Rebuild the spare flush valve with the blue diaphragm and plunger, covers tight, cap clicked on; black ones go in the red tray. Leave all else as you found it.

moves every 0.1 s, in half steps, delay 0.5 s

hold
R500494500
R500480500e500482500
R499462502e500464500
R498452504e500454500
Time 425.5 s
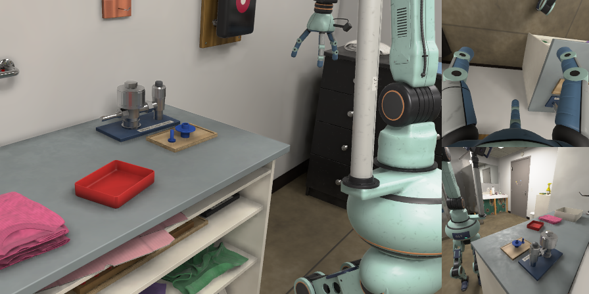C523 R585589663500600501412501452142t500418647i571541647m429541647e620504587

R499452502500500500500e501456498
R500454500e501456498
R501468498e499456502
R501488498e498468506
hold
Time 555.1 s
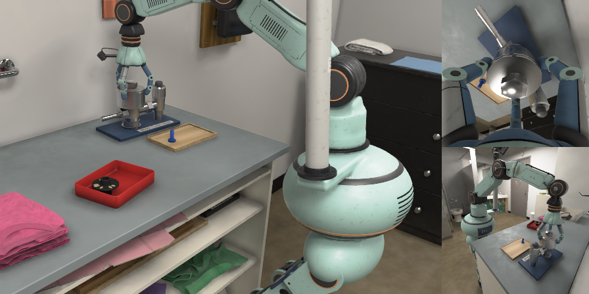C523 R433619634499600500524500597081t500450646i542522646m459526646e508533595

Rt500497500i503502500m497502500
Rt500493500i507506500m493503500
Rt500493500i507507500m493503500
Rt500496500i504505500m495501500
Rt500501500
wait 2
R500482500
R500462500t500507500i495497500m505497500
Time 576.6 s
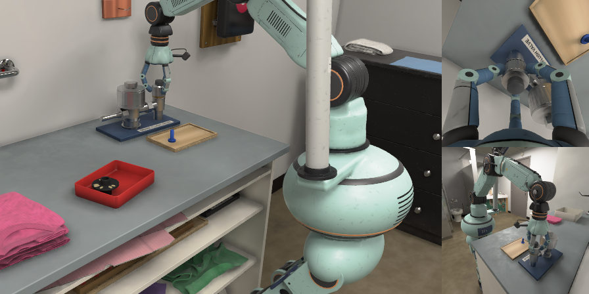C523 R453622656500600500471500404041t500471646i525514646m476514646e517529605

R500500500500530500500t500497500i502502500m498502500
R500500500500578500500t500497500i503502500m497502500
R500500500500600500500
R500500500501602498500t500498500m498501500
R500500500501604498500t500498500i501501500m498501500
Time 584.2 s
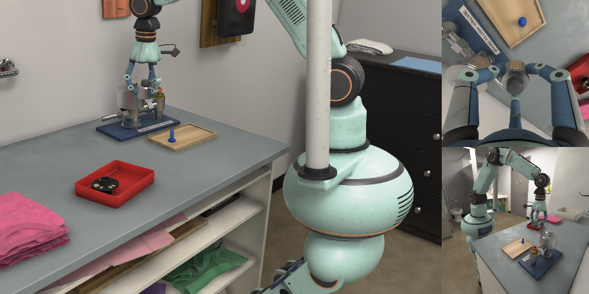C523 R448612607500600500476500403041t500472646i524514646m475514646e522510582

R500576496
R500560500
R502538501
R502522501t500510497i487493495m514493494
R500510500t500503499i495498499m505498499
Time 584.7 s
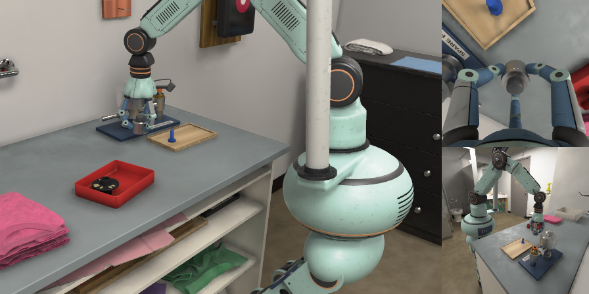C523 R447638594500600500476500403041t500472646i524514646m475514646e512519579

Rt500499500i501501500m499500500
Rt500497500i502501500m497501500
Rt500495500i504502500m496502500
Rt500493500i505503500m495503500
Rt500496500
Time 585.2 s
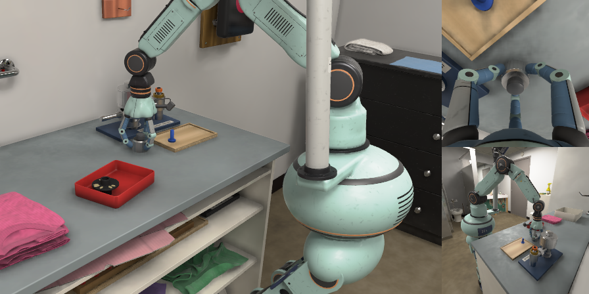C523 R447647594500600500476500403042t500471646i525515646m475515646e508524580

hold
hold
hold
R500484500
R500464500t500504500i496497500m505497500
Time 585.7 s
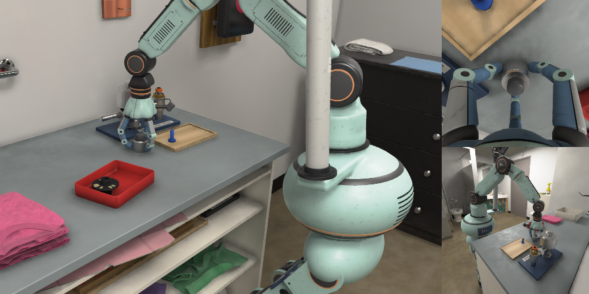C523 R447648594500600500476500403055t500464646i530518646m469518646e508524580

R500438500t500500501i499499500m502499500
R501418503t500503500i494497499m506497499
R500404515t500504500i496498500m504498500
R502404531
R504410549t500504501i497498501m503498501
R505416558t500504500i497498500m504498500
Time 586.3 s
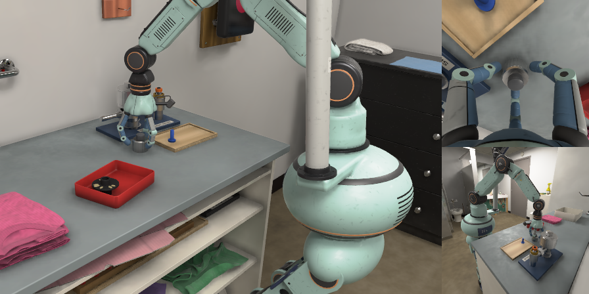C523 R447642594500600500476500403052t500466646i530517646m470517646e511520579

R506424561t500504500i497498500
R506432561t500504499i496498499m505497499
R506456561t500501500i501500500m500499500
R506478565t500503499i496498499m504497499
R506494580t500500501i500500501m499501501
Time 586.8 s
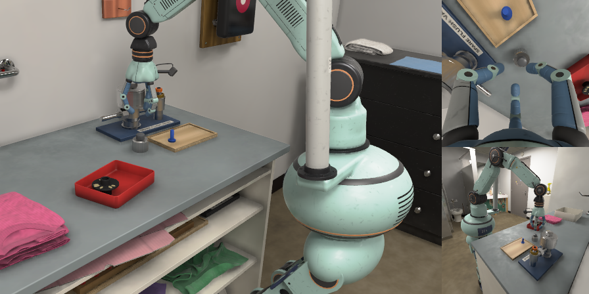C523 R448620600499600500476500403043t500470646i525515646m475514647e519512579

R508500596
R509502605
R509502605m499501500
R508502596
R508506587
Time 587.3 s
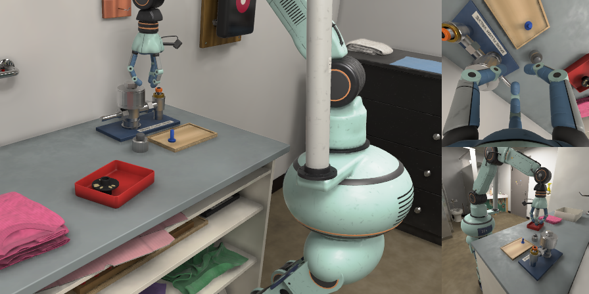C523 R450605617500600500476500403034t500475646i522513646m479512646e523510584

R506524569
R506546550
R502560527
R501564509
R500554500
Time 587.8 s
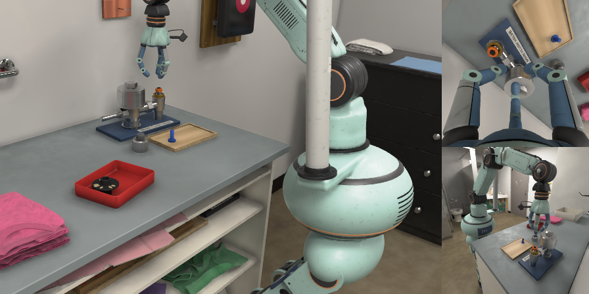C523 R452605646500600500476500403035t500474647i522513647m478513647e520521599

R500538500
R500518500
hold
hold
Rt500507500i494497500m505497500
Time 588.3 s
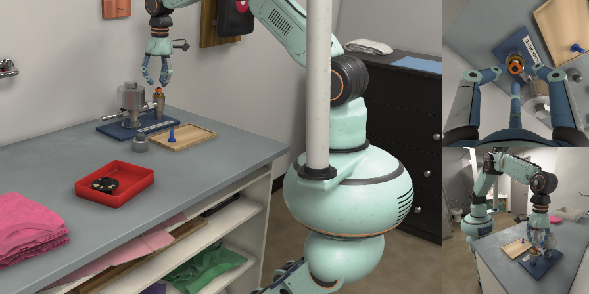C523 R453618656500600500476500403035t500474647i522513647m478513647e517529605

R500500500t500513500i489494500m511494500
Rt500513500i489494500m511493500
Rt500503499i496498499m503498499
Rt500505496i494496495m505497495
Rt500508494i490493493m510494493
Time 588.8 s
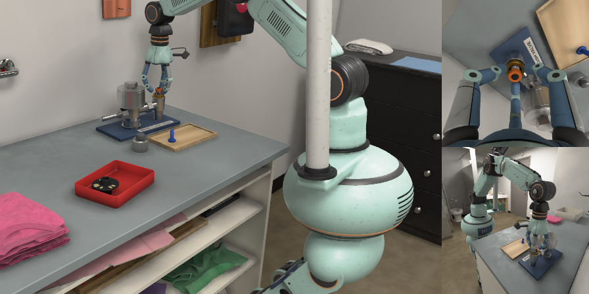C523 R453622656500600500476500403032t500476647i521512647m479512647e517529605

Rt500509495i490493494m511494494
Ri490494495m510494495
hold
hold
R500486500
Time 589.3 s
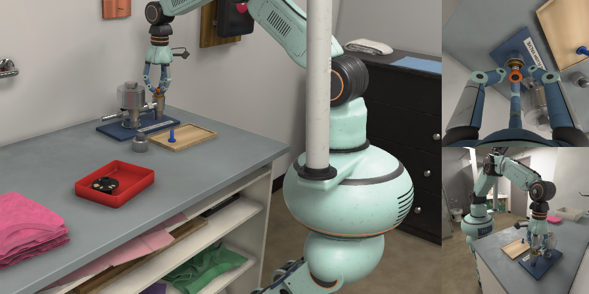C523 R453622656500600500476500403018t500483647i515509646m485509646e517529605

R500470500
R500458496
R499452487
R497448464
R494450441
R492460430
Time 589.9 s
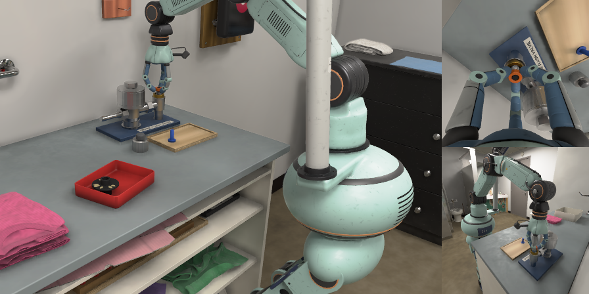C523 R453620656500600500476500403018t500484646i515509646m485509646e518528605

R491474425
R492488413
R492496402
R490504401
R492512404
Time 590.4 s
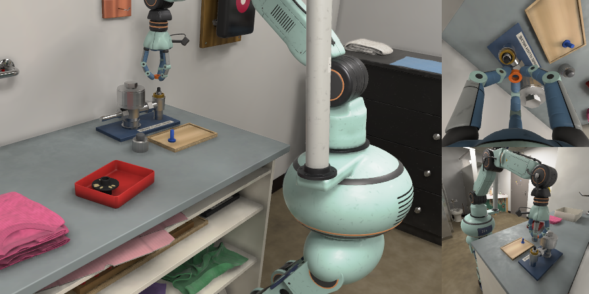C523 R452607647500600501476500403018t500484646i515509646m485509646e521519597

R491534410
R492554415
R493570417
R493576422
R493580432
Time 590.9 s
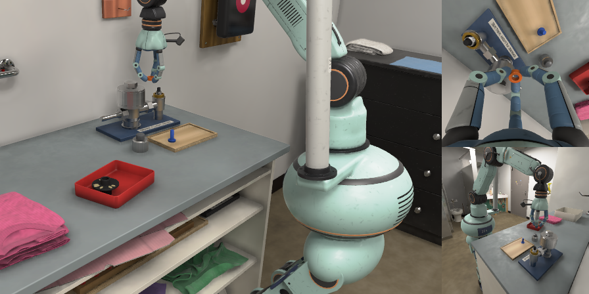C523 R450605622500600501476501403018t500484646i515509646m485509646e523511585

R495580448
R498568473
R499550491i490493495m509493496
R500534500
R500520500t500506498i493495496m507495497
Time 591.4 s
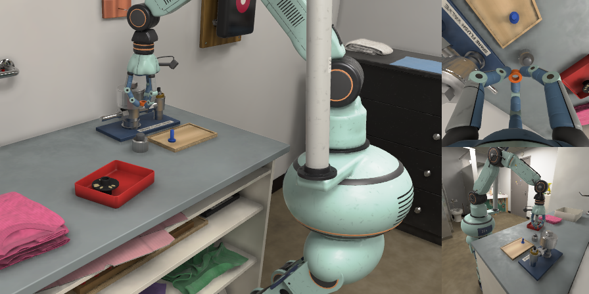C523 R448622599500600500476500403018t500484646i515509646m485509646e517514579

Rt500502499i498498499m503499499
Rt500499500i501501500m500501500
Rt500497500i503502500m498502500
Rt500495500i504503500m496503500
Rt500493500i506503500m494503500
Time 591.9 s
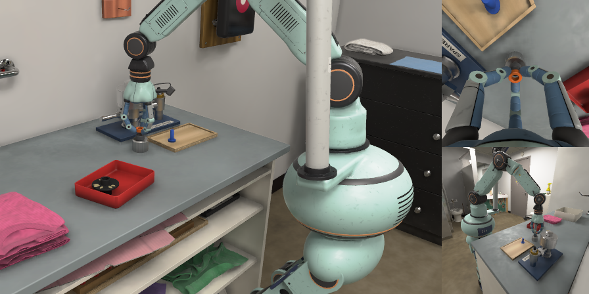C523 R447637594500600500476500403018t500483646i514509646m484509646e512519579

Rt500495500i504502500m496502500
hold
hold
hold
R500482500t500505500i496498500m504497500
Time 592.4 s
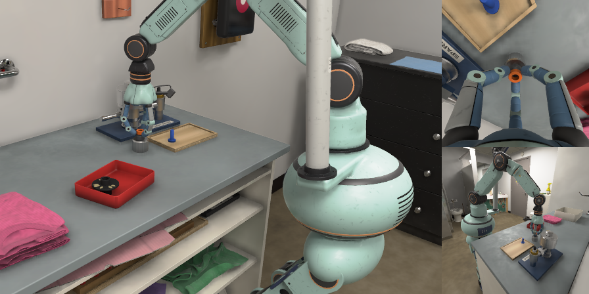C523 R447637594500600500476500403027t500479647i518511646m482511647e512519579

R501462503
R502438516t500502500i498499500m502499500
R502420533t500508497i490494496m510494496
R505414552t500501500i499499500m501499500
R507418568t500507497i492495496m509495496
R506424576t500498502i503502502m497502502
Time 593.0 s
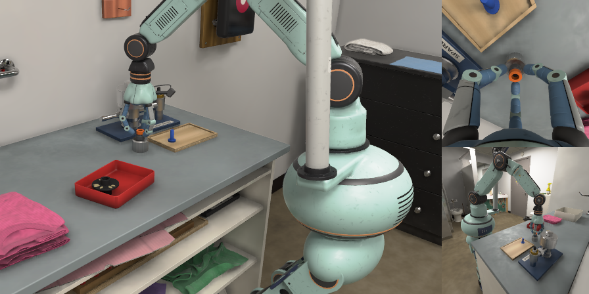C523 R447634594500600500476500403029t500478647i520512647m480511647e513517578

R507432578
R508454577m495503502
R507476578t500498500i502501501
R507492589
R508498603
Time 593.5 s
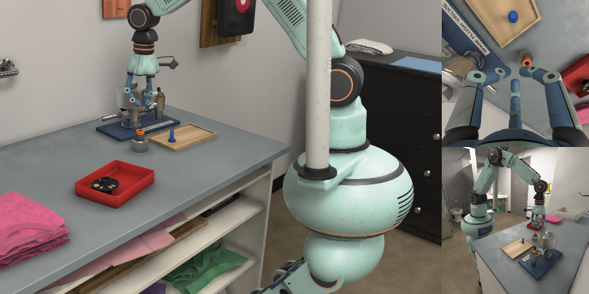C523 R448615605499600500476500403016t500483645i514508645m487508645e521511581

R510502603
R510504597
R508518581
R507538568
R504558549
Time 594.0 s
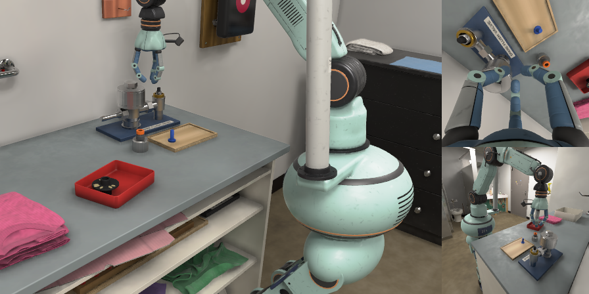C523 R450604627500600500476500403023t500480647i516510647m483510646e523513589

R503568536
R501558518
R500540504
R500520500
hold
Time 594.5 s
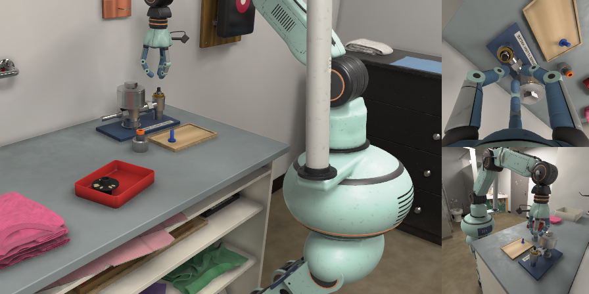C523 R453609651500600500476500403023t500480647i517510647m483510646e520523601

hold
Rt500505500i496497500m504498500
hold
Rt500505500i495497500m504498500
Rt500505500i495497500m504497500
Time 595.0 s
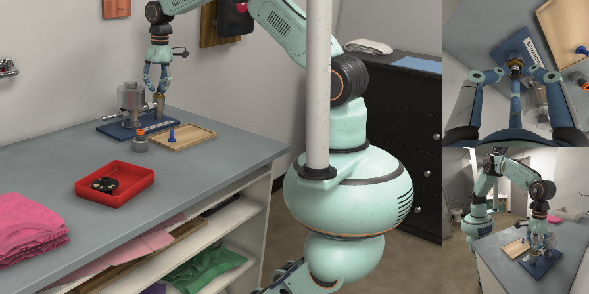C523 R453621656500600500476500403023t500480647i517510647m483510646e517529605

Rt500505500i495497500m504497500
Rt500503500i495497500m504497500
Ri497499498m501499499
Rt500516491i480489486m519490487
Rt500529480i466481468m533481470
Rt500536470i459476453m541477455
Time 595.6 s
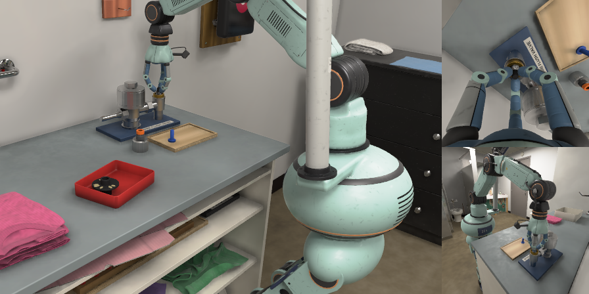C523 R453621656500600500476500403011t500487647i511506647m488507647e517529605

Rt500535472i460476455m540477456
R500498500t500534473
R500494500
R500492500t500532475i461477458m539478459
R500488500
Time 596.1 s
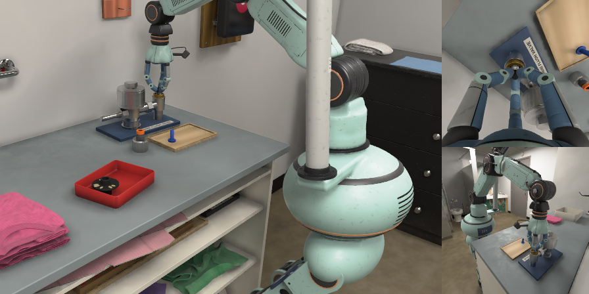C523 R454621656500600500476500403006t500489646i509505646m490505646e517529605

Rt500534473i460476455m541477456
hold
Rm540477456
hold
R500494500t500533475i460477457m539477458
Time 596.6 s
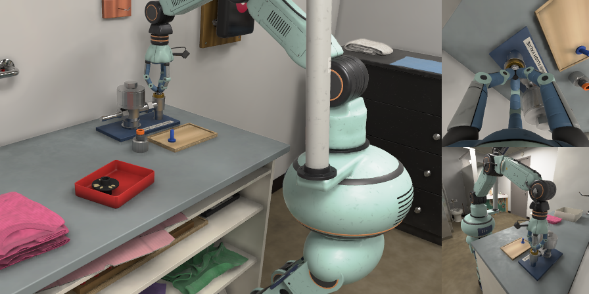C523 R453621656500600500476500403005t500490646i509505646m490506646e517529605

R500484500t500531476i461478459m538478460
R500474500t500530477i462478461m537479462
R501464498t500530478i463479463m536479464
R500456496t500529479i463480464m536479465
R500440474t500528480i463480465m535478466
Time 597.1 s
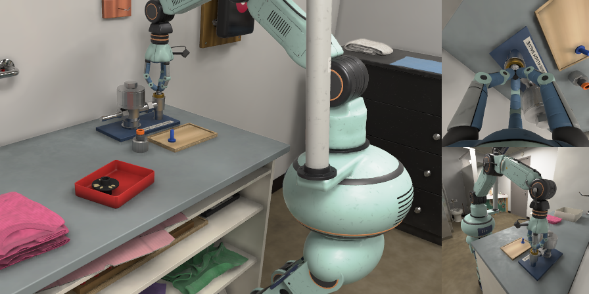C523 R453620656500600500476500403005t500490646i509505646m490506646e517529605

R497438449m534479466
R495440427i463481466m534479467
R494446413
R492462402
R494484394
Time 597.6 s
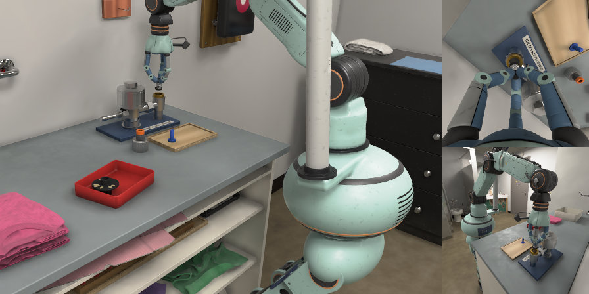C523 R453610654500600500476500403005t500490645i510504646m491507646e519524602

R493504389t500527481m533478467
R492516391
R492524391
R494526394
R492528393t500525483i465483470m531480471
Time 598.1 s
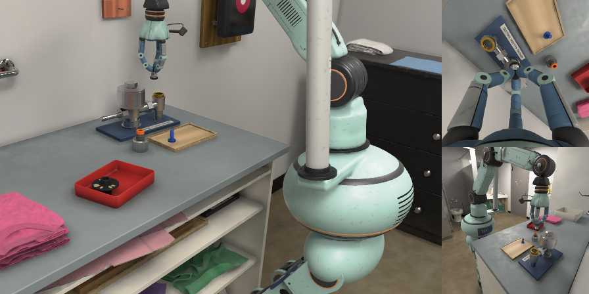C523 R452598632500600501476501403005t500490645i510505646m491507646e523513592

R492528393t500526482i465483468m532479469
R494530394t500523485i467484473m529480474
R493530396t500526482i465482468m532479469
R494530394t500527481i463481466m533478467
R494530394t500525483i465483469m531479470
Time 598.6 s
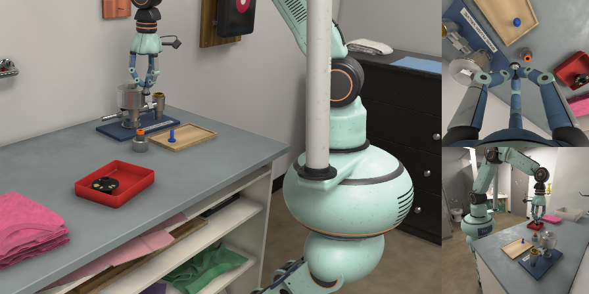C523 R449604603500600501476501403005t500490645i510505646m491506646e525507579

R492528393t500522486i468485474m528481475
R493528396t500520487i470486476m526482477
R494530394t500520488i471486477m525482478
R494530394t500522486i469485474m528481475
R493528405t500519488i471487478m525483479
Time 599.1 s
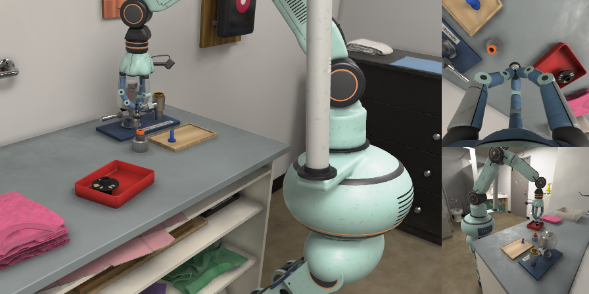C523 R447613571500600501476500403005t500490645i509505646m491506646e522507567

R494526420t500522486i469485474m528481475
R496530451t500521487i469485475m527481476
R498534480t500519489i471487478m525482479
R499522497
R500508500
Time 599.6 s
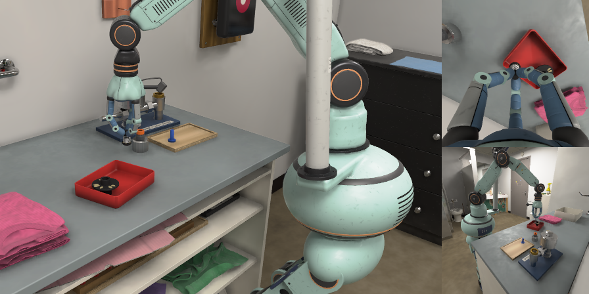C523 R445621543500600500476500403005t500490646i509505646m491506646e516511556

hold
hold
hold
R501514503t500517490i474488481m523484482
R502532505t500514492i477490484m519485485
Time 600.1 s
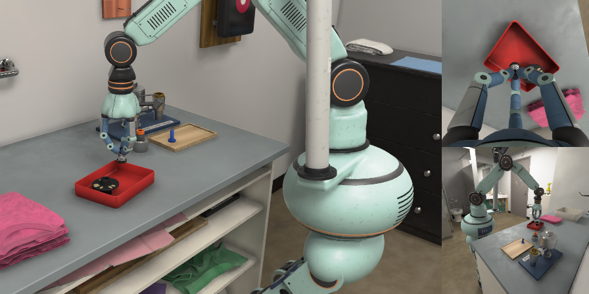C523 R444627536499600500476500403005t500490646i509505646m491506646e513514552

R500550504t500512494i479492487m517487488
R501558503t500511495i481493489m515488489
R502550501t500510495i483494490m514489490
R500534500t500510495i484494491m513490491
R500522500t500509495i485494491m513491491
R500516500t500507497i489496494m510493494
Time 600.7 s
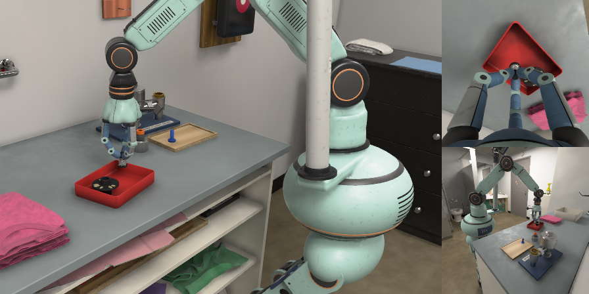C523 R445633536500600500476500403006t500489646i509505646m490506646e511516552

Rt500502499i496498498m503498498
R500502500t500499500i501501500m499500500
Rt500497500i503501500m498501500
Rt500495500i504502500m496502500
Rt500488500i511506500m490506500
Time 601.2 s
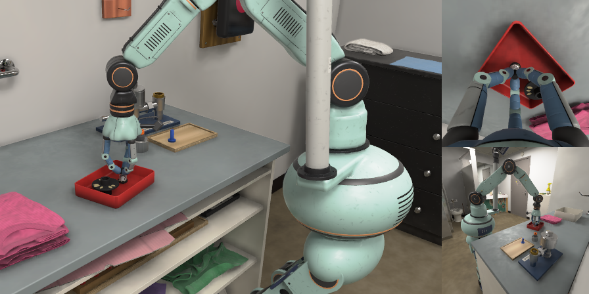C523 R445642537499600500476500403007t500488646i509506646m490505646e507520552

Rt500490500i509505500m492505500
Rt500495500m495504500
hold
hold
hold
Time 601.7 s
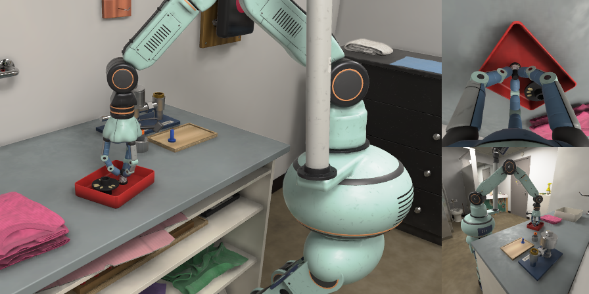C523 R445643537499600500476500403019t500481647i514509647m484508646e507521552

hold
R498512499
R498520499t500505500i496497500m504498500
R498516499
Rt500505500i496497500m504498500
Rt500505500i495497500m504498500
Rt500505500i495498500m504498500
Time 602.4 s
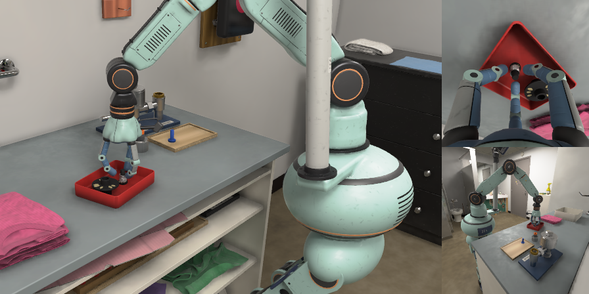C523 R445643537499600500476500403032t500476647i520512647m479512646e507521552

Rt500505500i495498500m504497500
Rt500501500i499500500m502499500
Rt500504498i495497497m504497498
Rt500507496i491494494m508495495
Rt500508496i490494494m510494494
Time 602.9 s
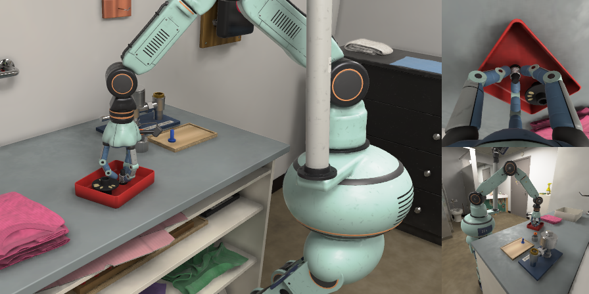C523 R444645536499600500476500403019t500483647i515508647m484509647e505523551

Rm509495495
hold
hold
R500484500
R500468500
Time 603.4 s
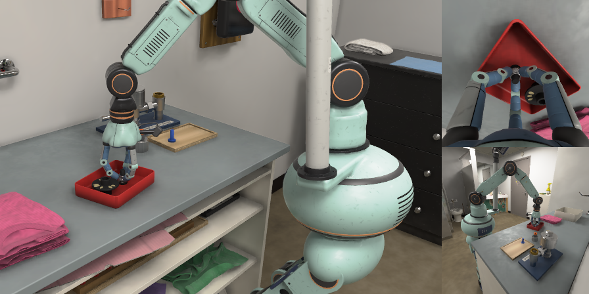C523 R444645536499600500476500403015t500485647i513507646m486508646e505523551

R500456500
R500452500
R501448507
R507450520
R516466550
R527486578
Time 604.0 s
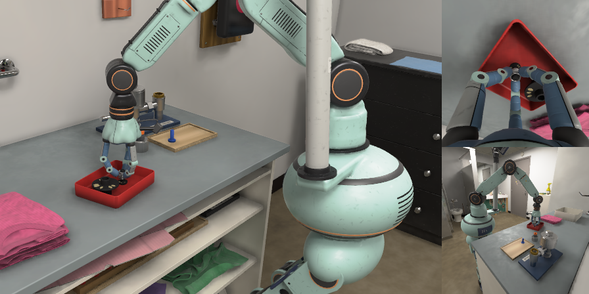C523 R444641536499600500476500403014t500485647i513507646m486508646e508520552

R532496597
R534496602
R534496602
R534496602
R534496602
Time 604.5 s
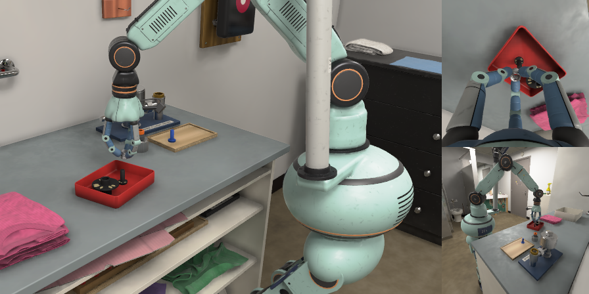C523 R446630542499600500476500403014t500485647i513507646m486508646e513514555

R534496602t500509496i490494495m510494495
R534496602
R534496602
R533496600
R533498595
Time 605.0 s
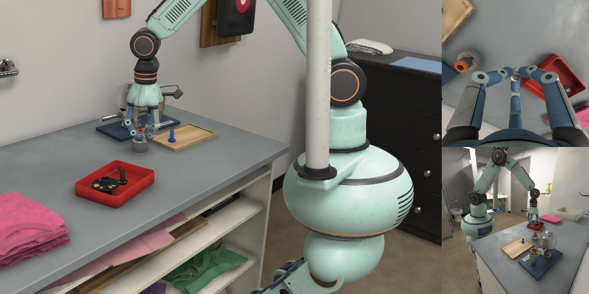C523 R455629569499600499476499403014t500485647i513507646m486508646e520508568

R526504580
R519512560
R511524532
R504532510
R500522500
